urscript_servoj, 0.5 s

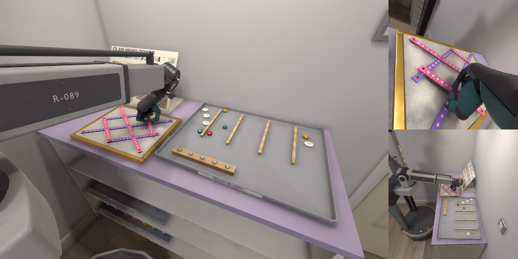R joints -9 77 166 28 -102 -132, 578 156 28, 0 1 -100, -77 64 0, 0, tips 18 34 104, 19 59 104, 7 33 77, -8 29 69, -17 31 61. Torso joints 673. Base. Camera 124 -349 458, 69 42 -58, 51 -86 -1
servoj([-0.1499, 1.3441, 0.166, 0.4853, -1.7788, -2.3010])
rq_move(255)
set_thumb([0.018, 0.034, 0.104])
set_index([0.019, 0.059, 0.104])
set_middle([0.007, 0.033, 0.077])
set_ring([-0.008, 0.029, 0.069])
set_little([-0.017, 0.031, 0.061])
set_torso([0.673])
set_base([0.000, 0.000, 0.0000])

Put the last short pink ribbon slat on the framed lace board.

servoj([-0.1494, 1.3634, 0.164, 0.4871, -1.7970, -2.2919])
set_thumb([0.018, 0.035, 0.103])
set_index([0.020, 0.056, 0.102])
set_middle([0.007, 0.033, 0.076])
set_ring([-0.008, 0.029, 0.068])
set_little([-0.016, 0.031, 0.062])
